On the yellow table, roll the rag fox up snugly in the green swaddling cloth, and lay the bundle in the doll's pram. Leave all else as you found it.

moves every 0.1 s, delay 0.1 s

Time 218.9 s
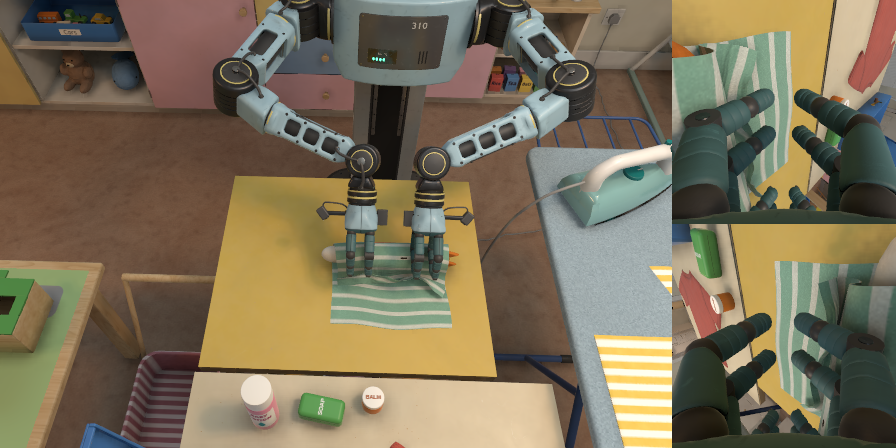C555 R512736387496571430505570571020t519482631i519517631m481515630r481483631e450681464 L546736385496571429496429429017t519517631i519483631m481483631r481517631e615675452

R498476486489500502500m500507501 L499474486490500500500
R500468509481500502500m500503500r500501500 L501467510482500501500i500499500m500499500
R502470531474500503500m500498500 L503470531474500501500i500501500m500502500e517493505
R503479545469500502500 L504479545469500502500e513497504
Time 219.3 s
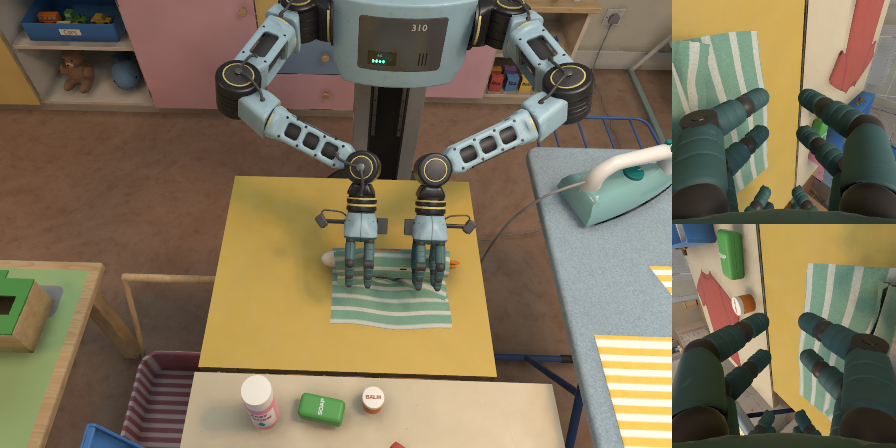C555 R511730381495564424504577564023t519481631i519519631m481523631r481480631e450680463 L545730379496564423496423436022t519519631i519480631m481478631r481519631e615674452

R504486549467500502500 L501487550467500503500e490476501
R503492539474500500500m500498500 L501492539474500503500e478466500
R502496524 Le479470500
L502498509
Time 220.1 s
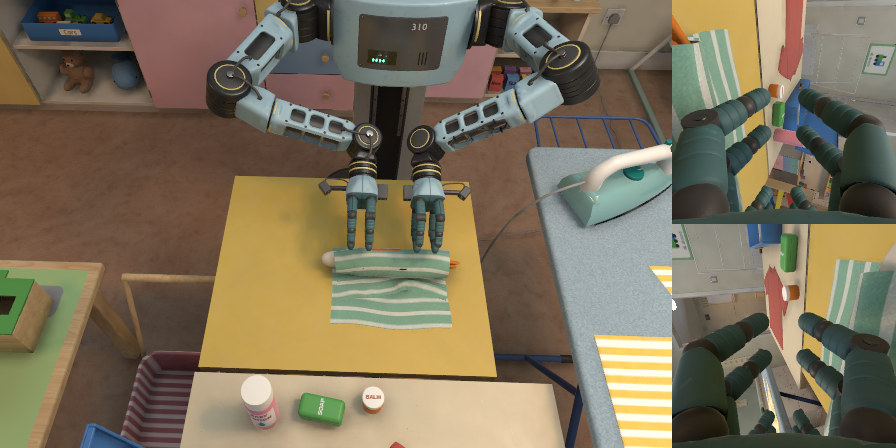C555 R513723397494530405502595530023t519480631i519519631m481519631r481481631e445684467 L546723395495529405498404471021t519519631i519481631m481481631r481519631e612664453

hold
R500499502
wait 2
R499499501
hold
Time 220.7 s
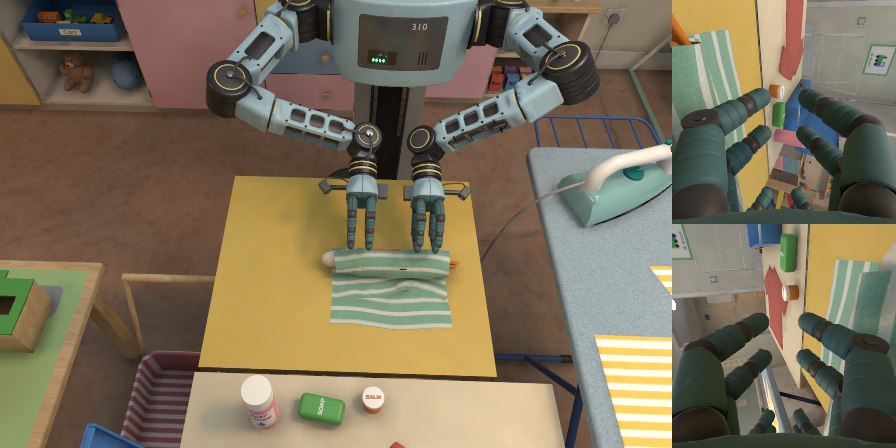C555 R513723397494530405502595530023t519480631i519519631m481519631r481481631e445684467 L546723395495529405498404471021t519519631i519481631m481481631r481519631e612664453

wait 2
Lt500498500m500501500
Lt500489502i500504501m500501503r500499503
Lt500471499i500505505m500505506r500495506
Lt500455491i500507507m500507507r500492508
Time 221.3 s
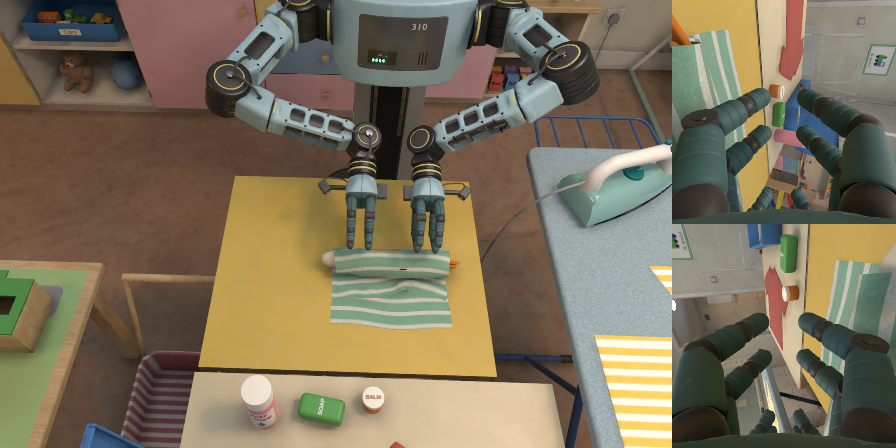C555 R512723397494530405502595530023t519480631i519519631m481519631r481481631e445684467 L546723395495529405498404471018t519516632i519482632m481481632r481519632e612664453

Lt500456484i500505507m500507506r500493506
Lt500469485i500506504m500506503r500494503
Lt500477485i500512500r500496500
Lt500485489i500516499m500503500r500497500
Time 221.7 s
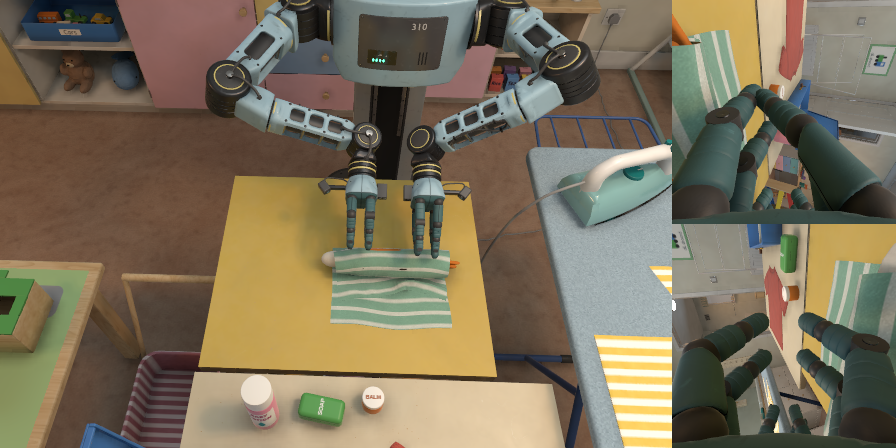C555 R512723397494530405502595530023t519480631i519519631m481519631r481481631e445684467 L546723395495529405498404471000t518482630i519472641m481487640r481513640e612664453

Lt500488490i500515499
Rt500502501i500499501
Rt500514501i500498504m500496501r500501503 Lt500488489i500514499
Rt500532499i500495507m500495507r500505506 Lt500486487
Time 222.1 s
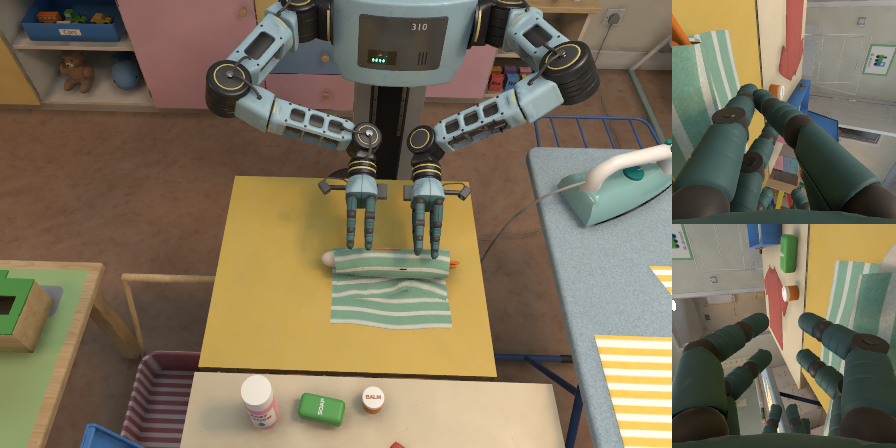C555 R512723397494530405502595530023t519481631i519519631m481519631r481481631e445684467 L546723395495529405498404471000t518481629i519471641m481490640r481510640e612664453

Rt500546490i500493508m500494507r500507508 Lt500484486
Rt500541486m500495507 Lt500487488i500514499
Rm500494503r500506503 Lt500486487
Rt500522486i500490500 Lt500487487i500514499
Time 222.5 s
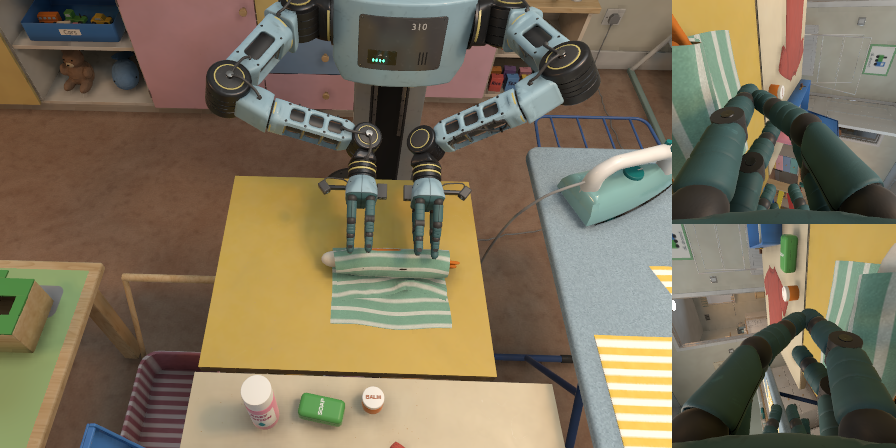C555 R512723397494530405502595530000t518516631i519527641m481514640r481486639e445684467 L546723395495529405498404471000t518481627i519471641m481490640r481510640e612664453

Rt500517487i500489500 Lt500487487i500517499
Rt500514489i500489500 Lt500487487i500519499
R501506501t500514488i500489500 L500505502t500487487i500514499e495500499
R503521503t500514487i500490500 L498521503t500487488i500511500e482500497
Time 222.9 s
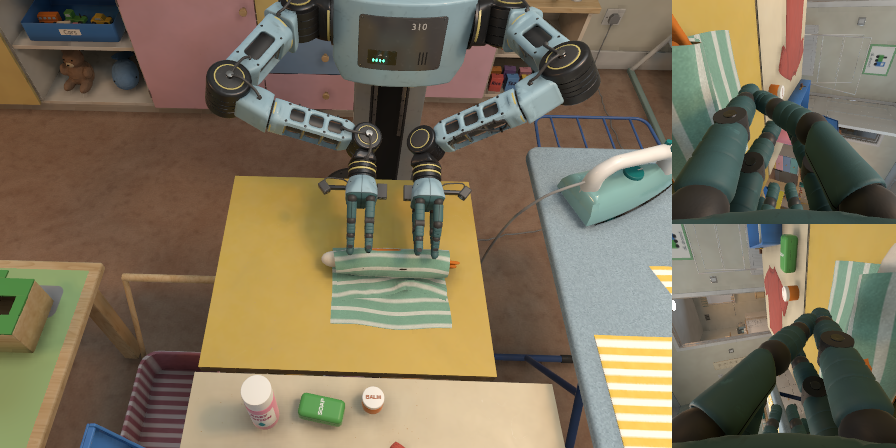C555 R512723397494530405502595530000t518520629i519531641m481510640r481489640e445684467 L546723395495529405498404471000t518482627i519471641m481490640r481510640e612664453

R504531504t500515486 L497531504i500509500e473502495
R503526503t500514487i500491500 L497526502t500487488e477502496
R501516495t500512488i500488500 L498515495e485501498
R500511479t500515487i500492500 L498509478t500486489i500511499e491505498
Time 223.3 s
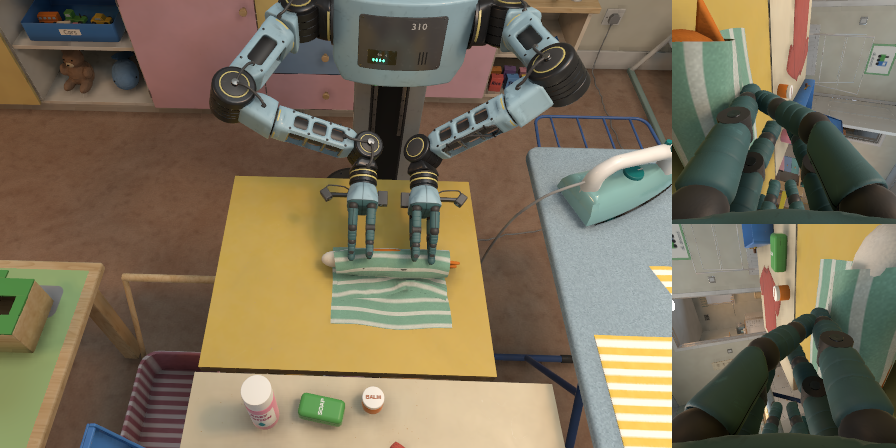C555 R513730398494529405502596529000t518518628i519528641m481510640r481489640e447688466 L546731395495529404498404471000t519483627i519473641m481490640r481510640e606664452

R498510461t500518487i500492500 L497509461t500483489i500512499e492508498
R497511448i500489499 L497510449t500482489i500515498e491512497
R497510444501499500500t500519487i500487499 L497510445i500517497e490514497
R497509445t500517488i500485499 L497508445t500482488i500521497e488516497
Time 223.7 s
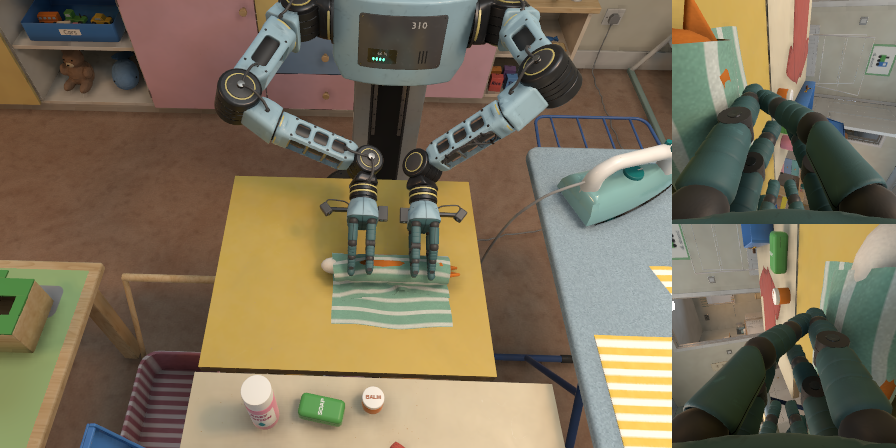C555 R513733387494529405502596529000t518516629i519526641m481510640r481489640e450689464 L545733385495529404498404471000t518484629i519474641m481490640r481510640e602666451

R496508445t500518487i500481498 L496508446i500524496
R496508445i500479498 L496509446t500483488i500526496
R496509444t500519486i500477497 L496510445t500482487i500529495
R496510444t500516490i500474496 L496511444t500483488i500531494
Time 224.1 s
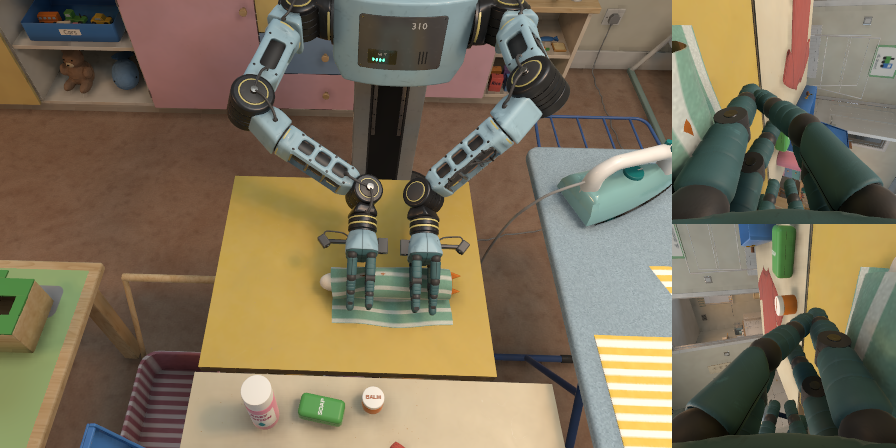C555 R512735369494530405501595530000t518518629i519528641m481510640r481489640e457690461 L544735366495530405498405470000t518482629i519472641m481490640r481510640e598672450

R496511446i500471495 L497511446t500485489i500534494e468538502
R496512451t500515490i500468494m500502500 L497511451t500486490i500537493
R496511455t500513492i500465493 L496510455i500539491
R496502467i500479498m500501500 L497501467t500485490i500525497
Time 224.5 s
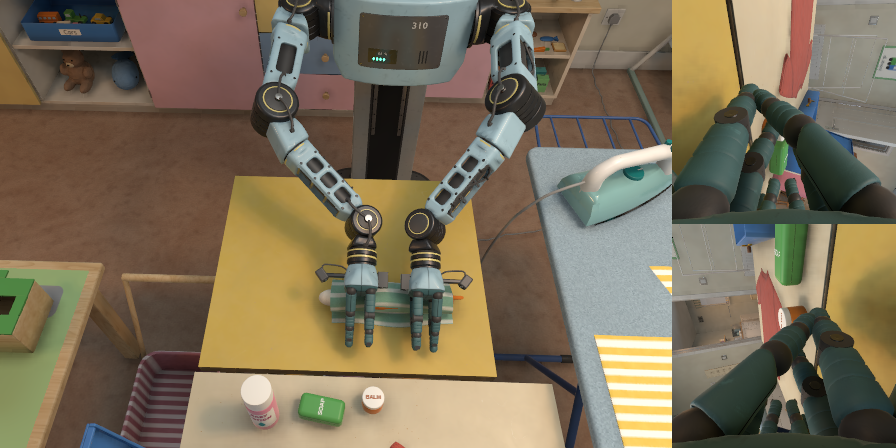C555 R511738350494532405502595532000t518519629i519529641m481510640r481489640e470693459 L543738348495531405498405469000t518481629i519471641m481490640r481510640e589682450

R497486480i500486499m500499500 L498485480i500518498
R499467498t500512491i500488500 L500467498t500485489i500515499
R500453514t500511491i500488500 L501454515t500488490i500516499
R501457521t500510491i500488500e467474499 L503457521498500500500
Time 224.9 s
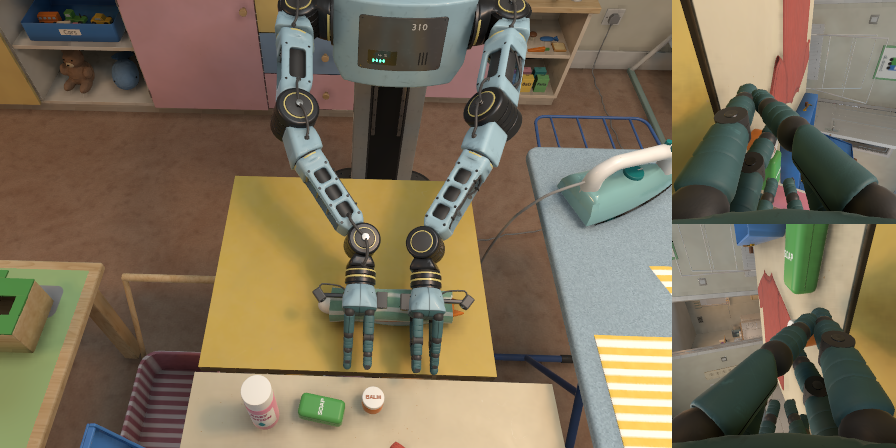C555 R510736341494531405502595531000t518520629i519531641m481511640r481489640e478693458 L542736339495531405498405469000t518480629i519469641m481490640r481510640e582688452

R501472516t500511490i500489500e480481500 L503472517t500489490i500517499
Rt500513488 L502487508t500488489i500516499
R500497502t500515486i500490500 Lt500486487i500515499
Rt500512488i500487500 Lt500488488i500514499
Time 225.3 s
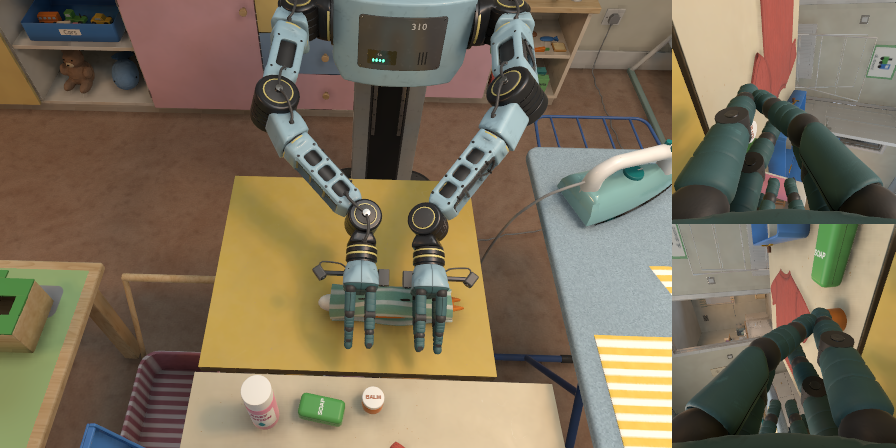C555 R510725347494530405502595530000t518520628i519531641m481510640r481489640e469686458 L542725344495529404498404471000t518481628i519470641m481490640r481510640e590676450

Rt500512489i500491500 Lt500488488i500517499
Rt500511490 Li500514499
Ri500492500
Lt500488489i500512499e495499501
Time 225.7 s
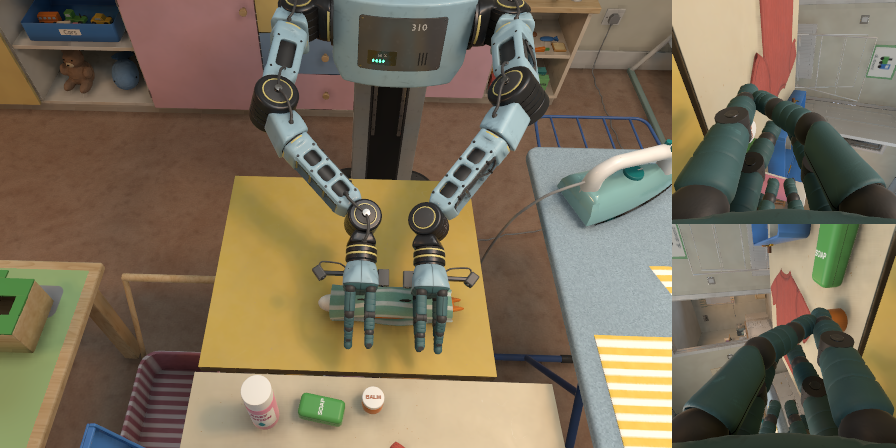C555 R510725347494530405502595530000t518519627i519531641m481510640r481489640e469686458 L542725344495529404498404471000t518482627i519471641m481490640r481510640e590676450

Rt500511491 L500499502t500488490
Ri500493500 Lt500489490i500511500
Rt500510491
Ri500494499 L501499502t500489491i500511499
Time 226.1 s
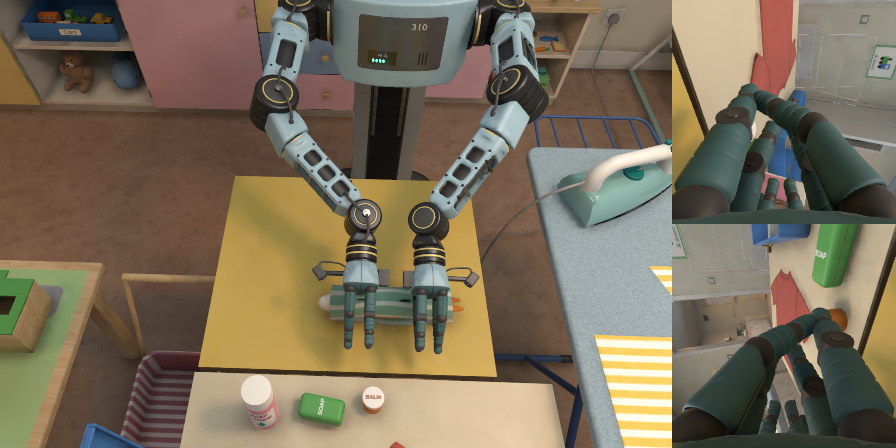C555 R510725347494530405502595530000t518519627i519531641m481510640r481489640e469686458 L542725344495529404498404471000t518482627i519471641m481490640r481510640e590675450

Rt500510492 Lt500490491i500510499
Ri500493499 Li500510498
Ri500488498m500501500 Lt500490492i500509498
Rt500499500i500496499m500509501r500492501
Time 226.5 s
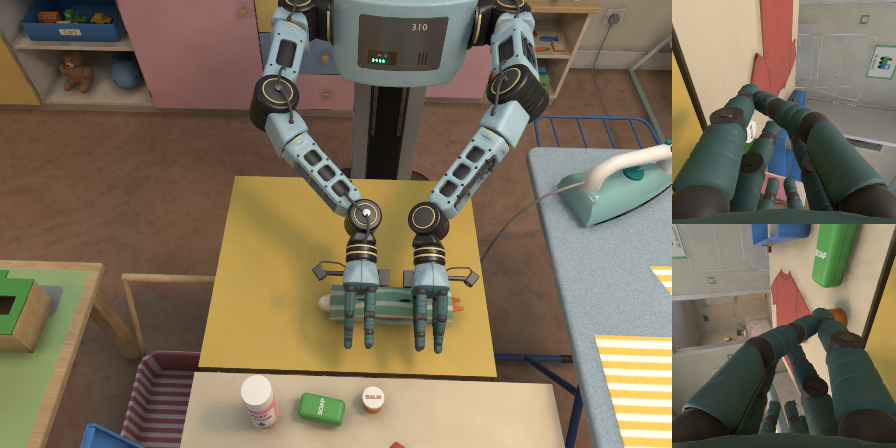C555 R510725347494530405502595530000t518521625i519532641m481510640r481489640e469686458 L542725344495529404498404471000t519482626i519471641m481490640r481510640e590674450

Rt500472512i500515498m500527500r500473500 Li500510499
Rt500442515i500533494m500544496r500458496 Lt500492493i500510499
Rt500421505i500539490m500546491r500458493 Li500509500
Rt500436495i500529491m500535490r500465490 Lt500492492
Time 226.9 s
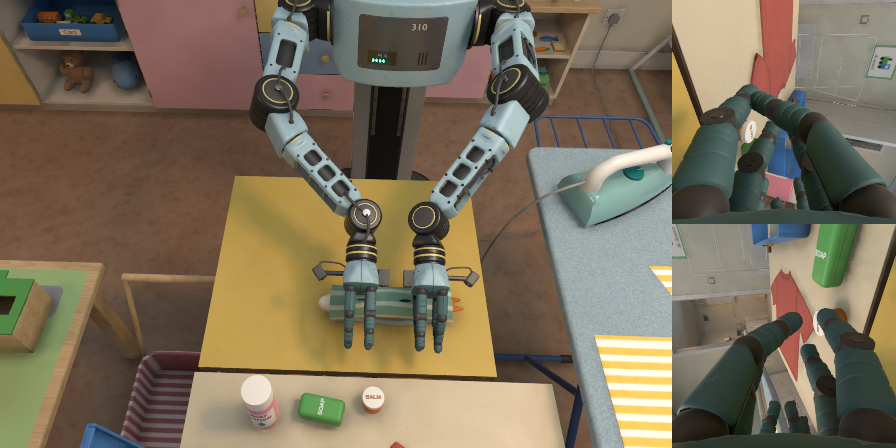C555 R510725347494530405502595530030t518496637i519542639m481531641r481469641e469686458 L542725344495529404498404471000t519481625i519471640m481490640r481510640e590674450

Rt500463492i500514494
Rt500484494i500504497m500509496 Li500513499
Rt500495498i500500499r500495498 Lt500492493i500509499
R496498503t500505499i500493500m500495500r500504500 L501499504i500509499
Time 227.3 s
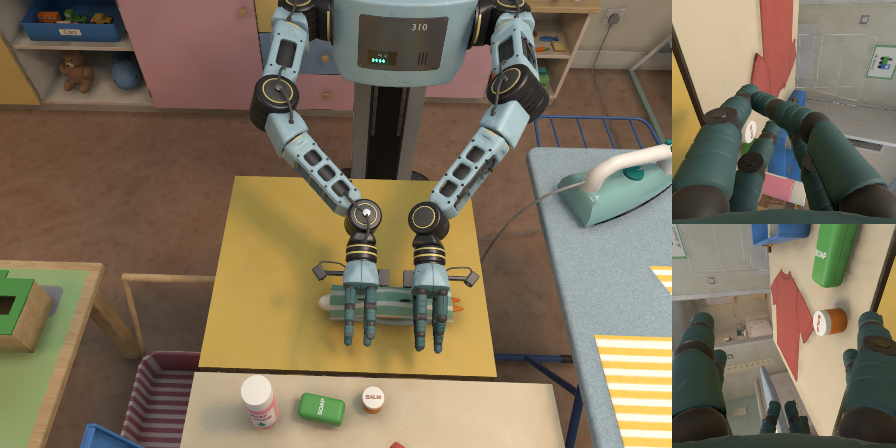C555 R510725347494530405502595530112t518433632i519569631m481565631r481436632e469686458 L542725344495529404498404471000t519481624i519471640m481490640r481510640e590674450

R479493512500501499500t500508501i500493501m500495501r500504501 L506497518502500500500
R458487523501503497500t500507502i500488503m500489503r500511503 L512494534505500500500e531476501
R442485531504507493500t500507499i500492499m500496499r500504499 L516491547507500500500t500491494e543472503
R435486535507511488500t500506499i500493499m500498499r500502499 L517489553508500500500i500509499
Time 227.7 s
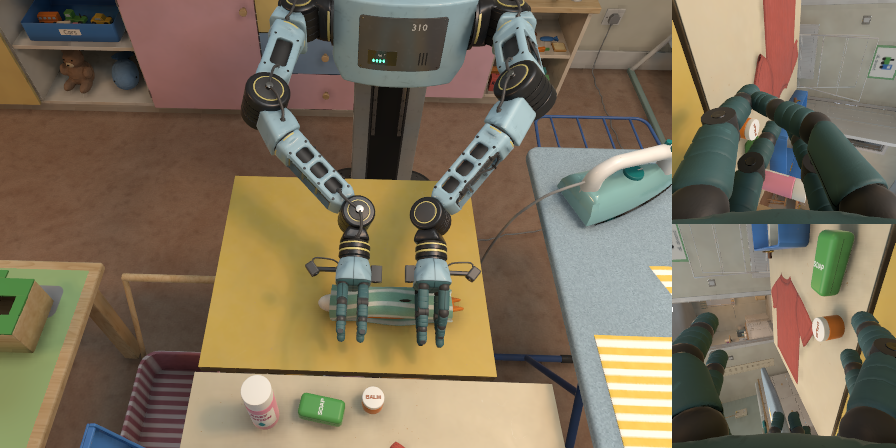C555 R505724349494530405503595530107t518439633i519562632m481560632r481440632e462684459 L544724349495531405498405469000t519481624i519472640m481490640r481510640e594671450

R433491536510517483500t500505498i500500498m500500498r500500498 L518490554508500499500
R433495535513521479500t500501499i500498499m500497499r500502499 L519490553508500499500
R433498535515525476500i500496501m500496501r500503501 L518491553508500499500e532474513
R432500535516526474500t500508501i500484502m500485502r500515502 L518491553508500499500t500493493e530475515
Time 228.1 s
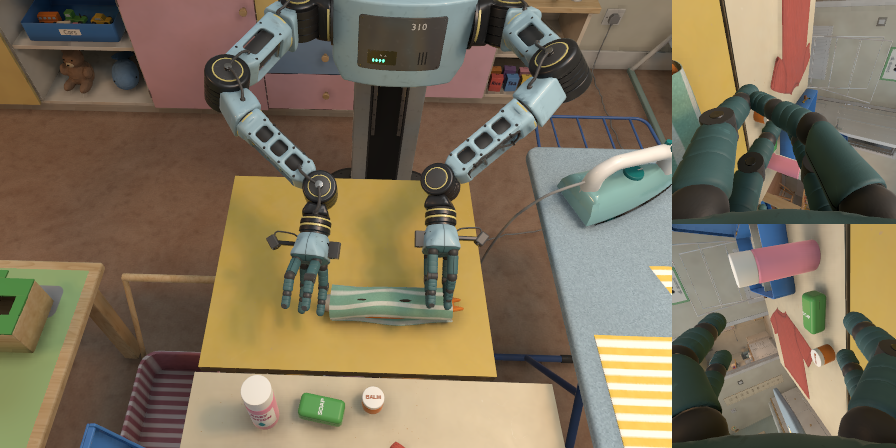C555 R480720362483543411528588538095t518445631i519556631m481556631r481444631e440679470 L550721368495540409497408460000t519480625i519471640m481490640r481510640e611659454

R432501536516527473500t500503500i500495501m500495501r500505501 L518491553508500499500i500510500e528477516
R431501536516528473500t500509501i500488501m500487501r500513501 L519491553508500500500e528479518
R432501535517528473500t500496499i500507498m500506498r500495498 L519491553508500500500
R432500535517528473500t500496499 L519492553509499500500e531489519
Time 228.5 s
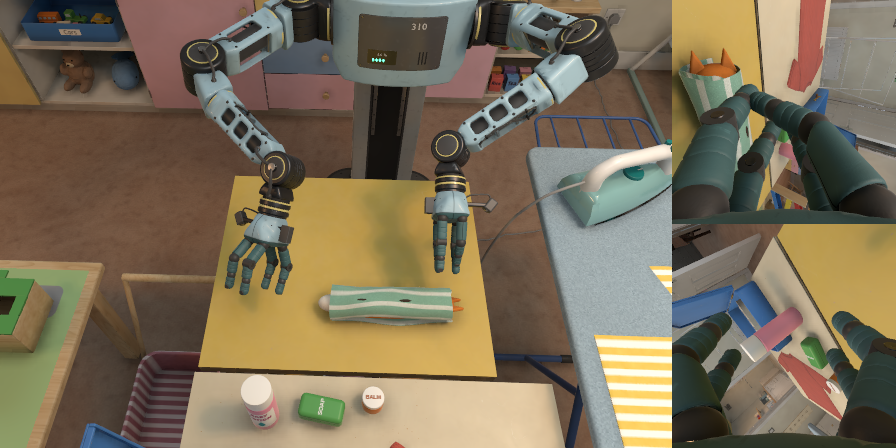C555 R459721372475562425560570538081t518450632i519547633m481547633r481452633e431678477 L555718383494547412497412453000t519480624i519470640m481490640r481510640e619653458

R432501535517527473500 L519492553509499499500e533496518
R431501535516527473500 L517492550508500499500t500492494i500510499
R430501535516527473500i500502500m500502500r500498500 L513494536i500513498
R431501535516528473500 Li500510499
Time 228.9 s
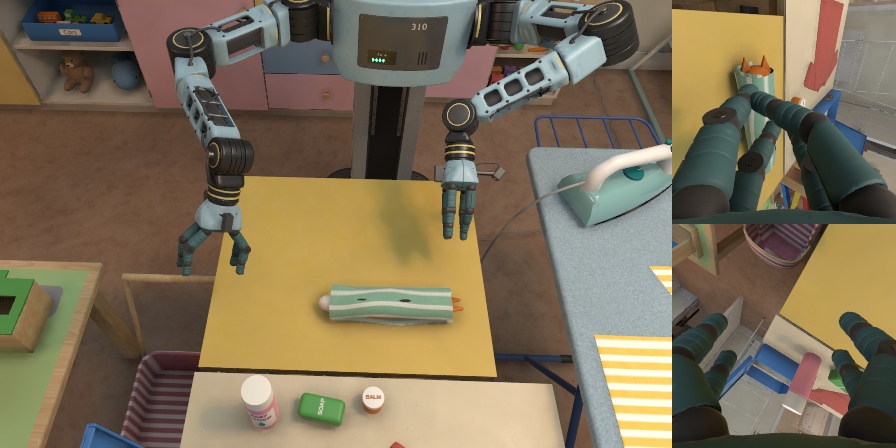C555 R436722384478582447588541526091t518446631i519553631m481553631r481447631e424677486 L561716401495555417497416445000t519481624i519471640m481490640r481510640e630650465

R431501535517527473500 Li500509499
R435501533516526474500 L501500502501499500500
R455500524511518482500
R477499514
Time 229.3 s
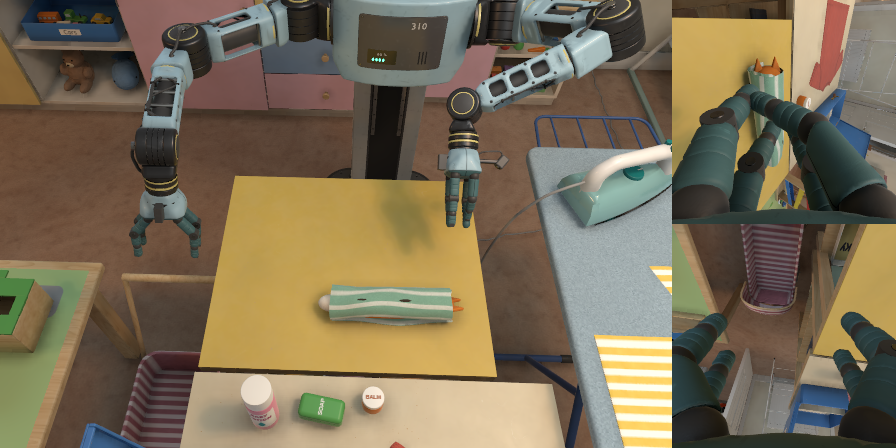C555 R413723396493595469600508500092t519446631i519554631m481554631r481446631e422677490 L563715405495557418496418443000t519480624i519471640m481490640r481510640e633650467

Re502496497 Li500510499
R500499502501501500500
hold
Lt500492495i500510498
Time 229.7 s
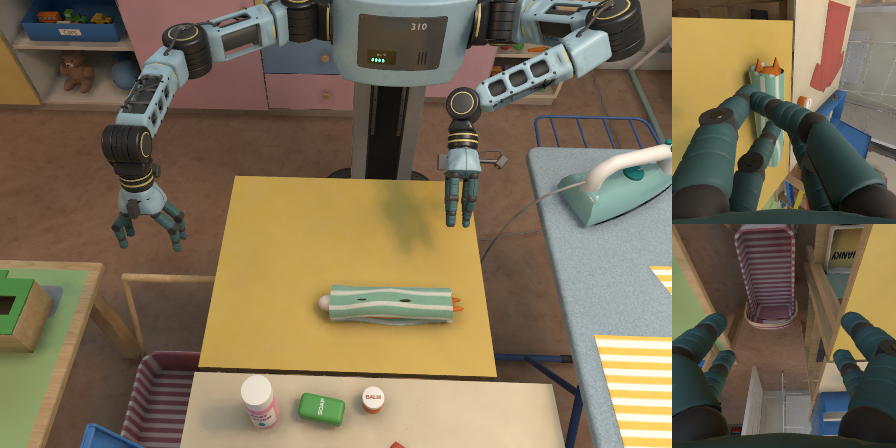C555 R407723399498597474600500492092t518446631i519554631m481554631r481446631e422676489 L563715406495557418497418443000t519480624i519471640m481490640r481510640e632650467

Li500510499
Lt500493494 B500499501
B498496506
B495491513
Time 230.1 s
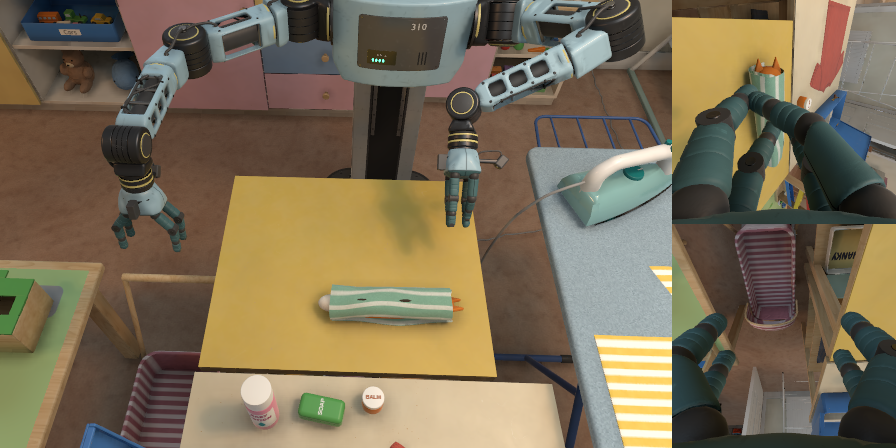C555 R407723399498597474600500492092t518446631i519554631m481554631r481446631e422676489 L563715406495557418497418443000t519479624i519470639m481490640r481510640e632650467

Li500511500 B492485520
B489480527
Lt500493494 B487476533
L500499501 B484471539
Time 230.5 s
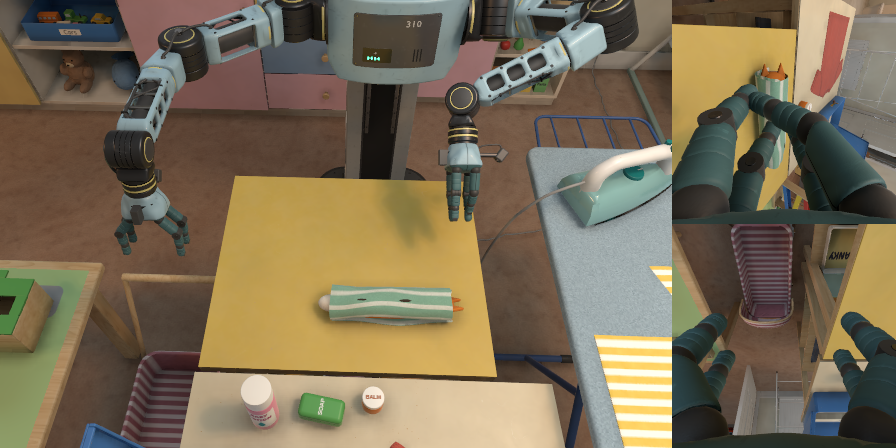C555 R410723395500597474600500497092t518446631i519554631m481554631r481446631e420676486 L565715410500557418500418443000t519480624i519470640m481490640r481510640e631650476

Lt500493494i500510499 B482467546
B480462552
Lt500493495 B479458557
B477455561
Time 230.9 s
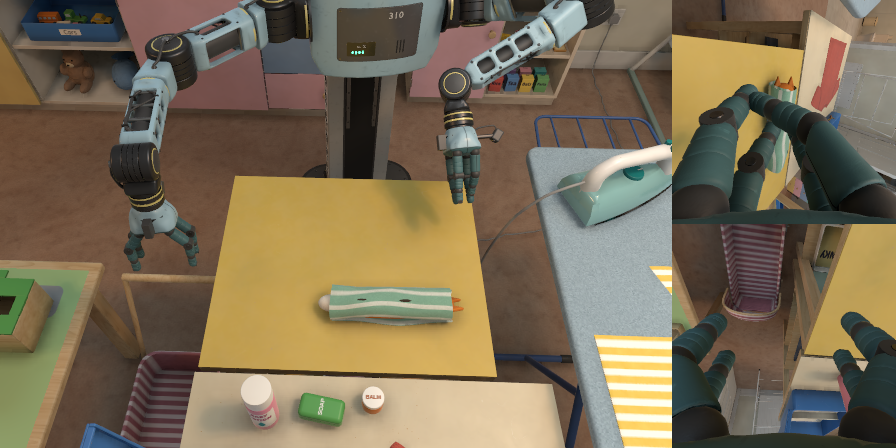C555 R417723387503597474599500511092t518446631i519554631m481554631r481446631e414676478 L568715423511557419508418443000t519480624i519470640m481490640r481510640e625650496

Li500510499 B476452566
B474448571
Lt500493494 B473445575
B472443577
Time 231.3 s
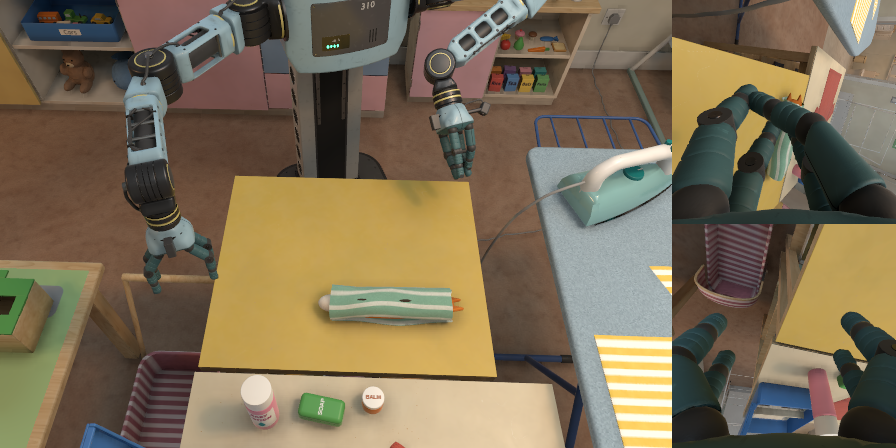C555 R429723377508597476595500530092t518446631i519554631m481554631r481446631e408676465 L570715441526557422519418446000t519479624i519470640m481490640r481510640e611650524

B471441580
B470439582
B470437584
Li500511499 B470437585
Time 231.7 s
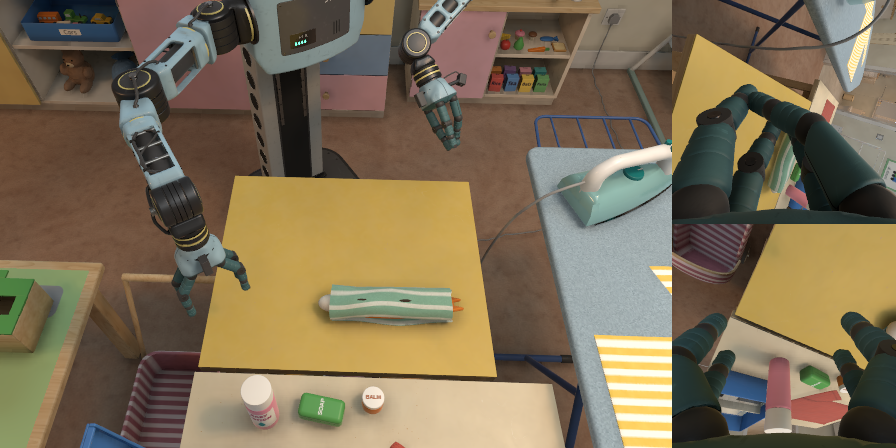C555 R445723368514597478585500552092t518446631i519554631m481554631r481446631e405676449 L567715464544557431531418452000t519479624i519470640m481490640r481510640e588650554

B470437586
B470437585
R500499501 B470437585
B470438584
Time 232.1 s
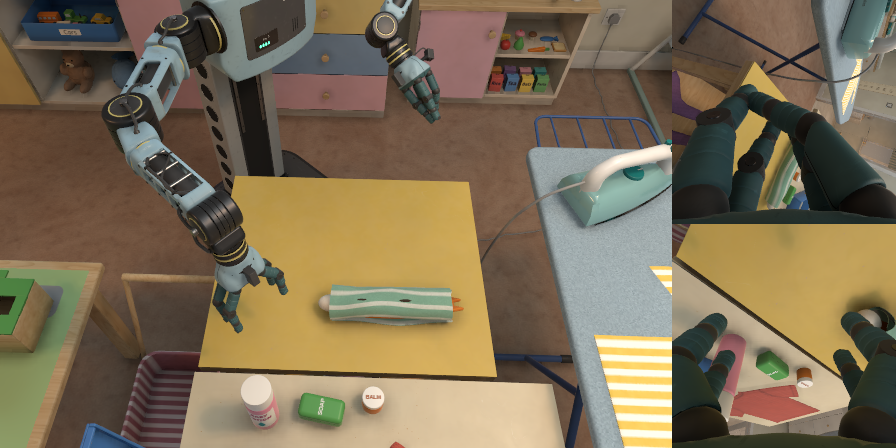C555 R467723362519597483567500574092t518446631i519554631m481554631r481446631e406676426 L557715489562557446543418463000t519479624i519470640m481490640r481510640e546650584

B470440582
B471442579
Li500511500 B472444576
Lt500494494 B474446573
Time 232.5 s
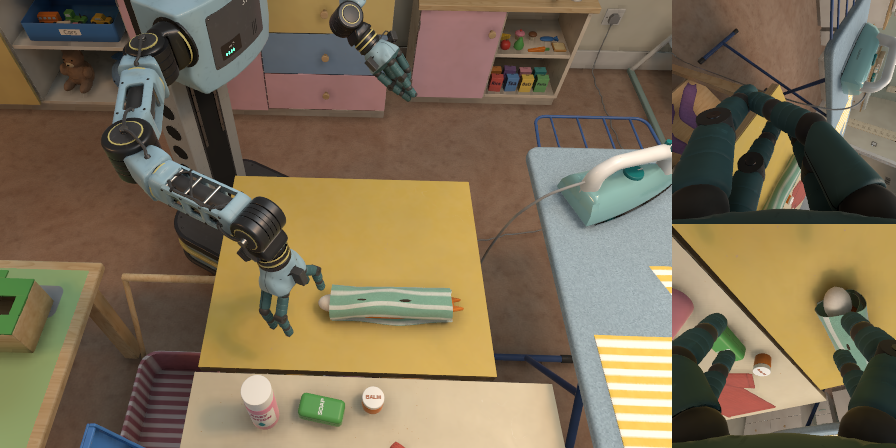C555 R486723362523597488547500588092t518446631i519554631m481554631r481446631e411676410 L543715507573557463551418474000t519479624i519470640m481490640r481510640e510650597

B475449569
Li500511499 B476452565
Lt500493494 B477456560
B479460555
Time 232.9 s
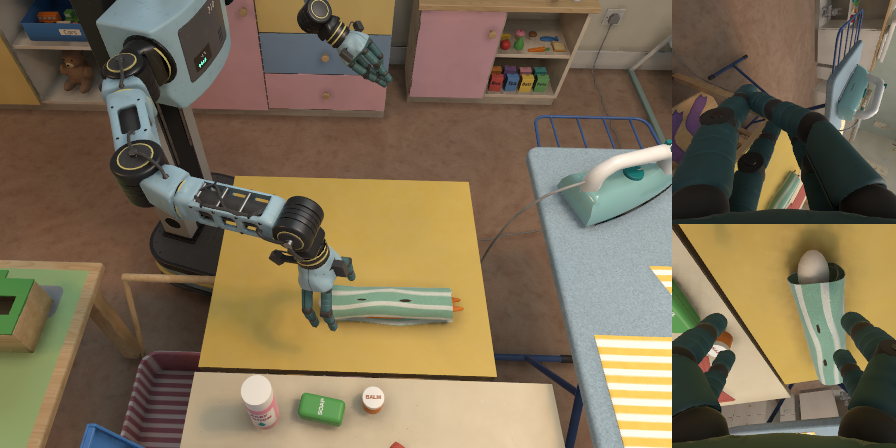C555 R500724365524597492531500595092t518446631i519554631m481554631r481446631e417676401 L530715518579557477555418484000t519480624i519470640m481490640r481510640e486650600

B481464549
Lt500493495 B484469543
Li500510499 B486473537
B488478531
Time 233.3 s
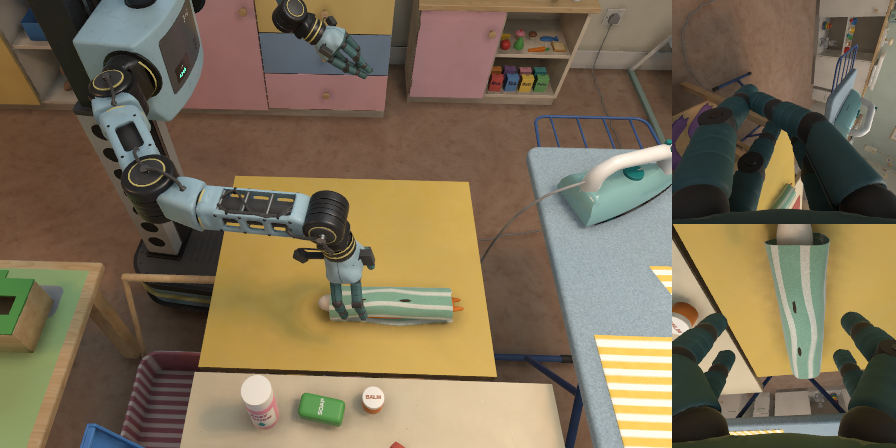C555 R511723370525597496516500599092t518446631i519554631m481554631r481446631e424676392 L517715526581557489557418492000t519480624i519470640m481490640r481510640e462650600

B490482525
B493488517
B496493510
Lt500493494
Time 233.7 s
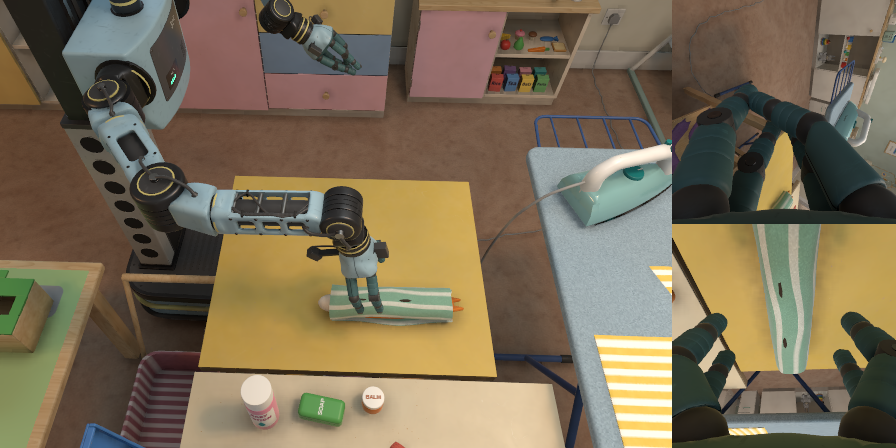C555 R517723373526597498508500600092t518446631i519554631m481554631r481446631e428676388 L511715529582557495557418497000t519479624i519470640m481490640r481510640e450650599

hold
Li500510500
hold
hold
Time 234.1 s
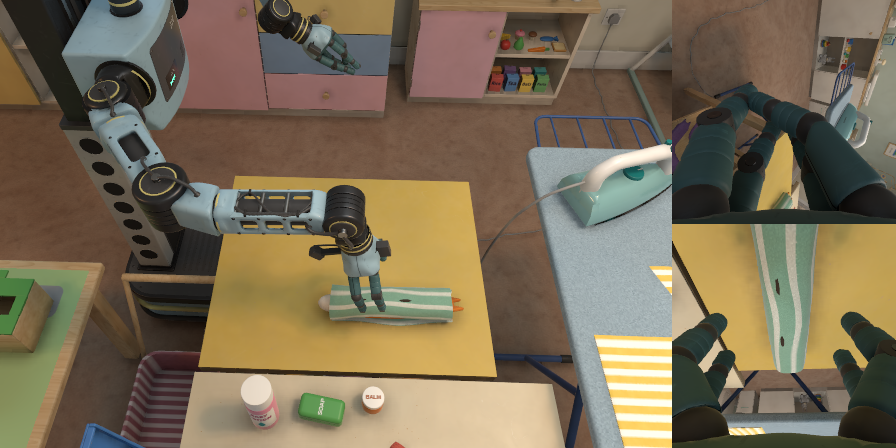C555 R518723374526597498508500600092t518446631i519554631m481554631r481446631e428676388 L511715529582557496557418497000t519479624i519470640m481490640r481510640e449650598

R506497505497498500500 Li500511499
R513499509494496500500
R518517508494496500500
R517538503t500506500i500494500m500494500r500506500 Lt500493495
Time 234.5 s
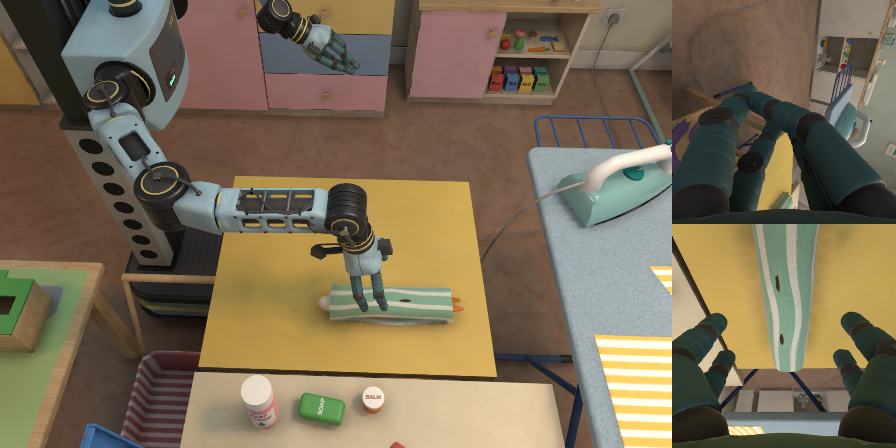C555 R520723375526597496505503600092t518446631i519554631m481554631r481446631e431676390 L510715529582557496557418497000t519479624i519470640m481490640r481510640e449650598

R516553499t500512500i500488500m500488500r500512500
R515557497t500512500i500488500m500488500 Li500511499
R513552498t500512500i500488500m500488500r500511500 Li500511498
R510544499t500512500i500488500m500488500r500512500
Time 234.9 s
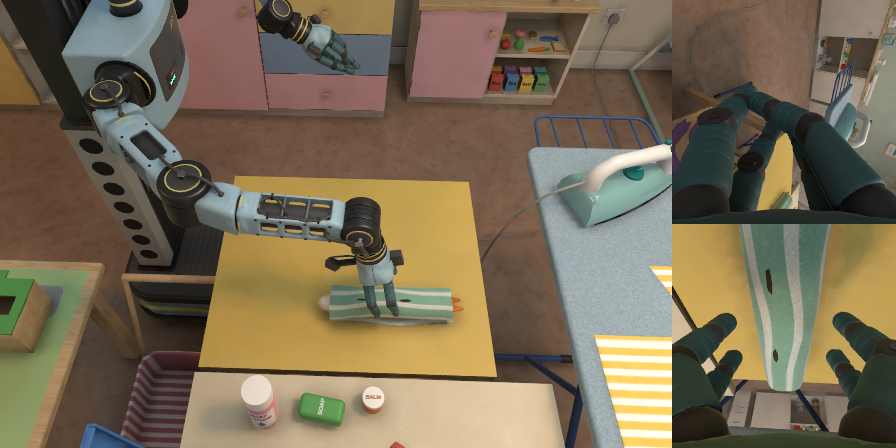C555 R526740374525597494504505600071t519457631i519544631m481544631r481456631e438683396 L510715529582557496557418497000t519479624i519469640m481490640r481510640e449650598

R506529500t500512500i500488500m500488500r500512500 Li500511499
R502515500t500502500i500488500m500488500r500512500
Rt500498500i500492500m500501500r500500499
Rt500506499i500489499m500489499r500511499 Lt500494494
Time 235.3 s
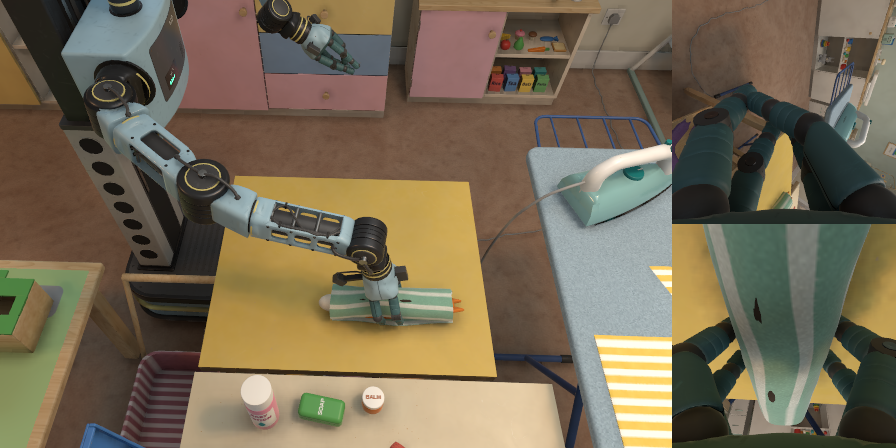C555 R528749374526596494504505600057t519465631i519538631m481538631r481461631e441687399 L510715529582557496557418497000t519478624i519469639m481490640r481510640e449650598

Rt500515497i500480496m500479496r500522496
Rt500520496i500473493m500471493r500530494
Rt500519496i500472493m500471493r500530493 Lt500494495
R499499501m500470492
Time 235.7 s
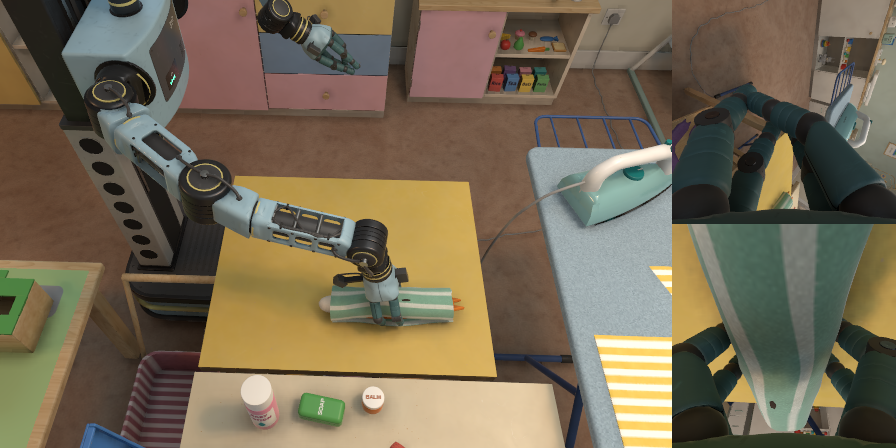C555 R528750374526596494504505600053t519467630i519535631m481537631r481463631e441687400 L510715529582557496557418497000t519478623i519469639m481490640r481510640e449650598

R498492501
R497483501
R495472501
R492463502e492483489
